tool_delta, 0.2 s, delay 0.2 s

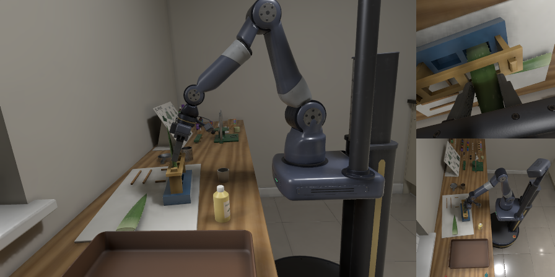R -136 258 831, -38 92 -8, 3 -7 -100, 41. Base. Camera 1233, -2 24 97, 100 8 0

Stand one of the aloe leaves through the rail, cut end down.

R501499503500500500499 B500500500
